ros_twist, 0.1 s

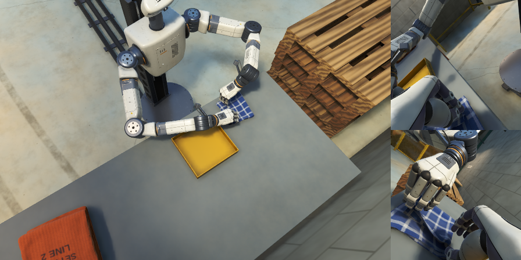R 596 14 859, 14 44 -89, 27 85 46, 30, tips 15 24 124, 21 69 126, 4 69 125, -13 69 122, -28 72 109. L 487 88 850, -1 -1 -100, 33 94 -1, 0, tips 11 -45 123, 21 -45 124, 4 -49 127, -13 -47 122, -27 -49 109. Base. Camera 878 -531 2006, -28 29 -91, 68 73 2

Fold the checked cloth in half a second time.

right_twist: {linear: {x: -0.008, y: 0.003, z: 0.005}, angular: {x: 0.06, y: -0.06, z: -0.01}}
right_gripper: {position: 0.030}
right_thumb: {thumb_x: 0.000, thumb_y: 0.000, thumb_z: 0.000}
right_index: {index_x: 0.000, index_y: 0.000, index_z: 0.000}
right_middle: {middle_x: 0.000, middle_y: 0.000, middle_z: 0.000}
right_ring: {ring_x: 0.000, ring_y: 0.000, ring_z: 0.000}
right_little: {little_x: 0.000, little_y: 0.000, little_z: 0.000}
left_twist: {linear: {x: 0.002, y: 0.004, z: 0.006}, angular: {x: -0.10, y: -0.01, z: 0.05}}
left_gripper: {position: 0.000}
left_thumb: {thumb_x: 0.000, thumb_y: 0.000, thumb_z: 0.000}
left_index: {index_x: 0.000, index_y: 0.000, index_z: 0.000}
left_middle: {middle_x: 0.000, middle_y: 0.000, middle_z: 0.000}
left_ring: {ring_x: 0.000, ring_y: 0.000, ring_z: 0.000}
left_little: {little_x: 0.000, little_y: 0.000, little_z: 0.000}
cmd_vel: {linear: {x: 0.000, y: 0.000}, angular: {z: 0.00}}
